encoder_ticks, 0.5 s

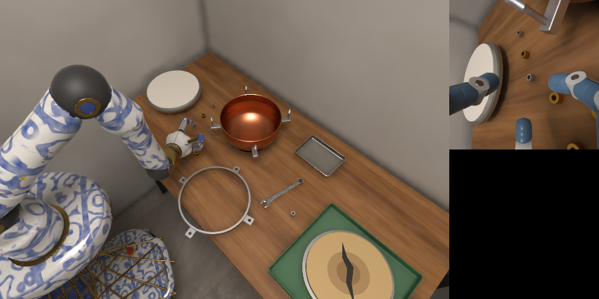R joints -11 53 -1 123 132 59 4, 523 244 859, 48 73 -48, -28 -40 -88, 55, tips 0 -35 147, 30 18 146, -31 17 147. Torso joints 567. Base. Camera 488 -382 1642, 13 54 -83, 94 -34 -7
1927,2650,2038,3452,3545,2720,2099,55,0,-35,147,30,18,146,-31,17,147,567,0,0,2048

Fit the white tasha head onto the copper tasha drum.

1820,2718,2100,3356,3568,2694,2081,55,0,-36,147,31,18,147,-31,17,147,569,0,0,2048
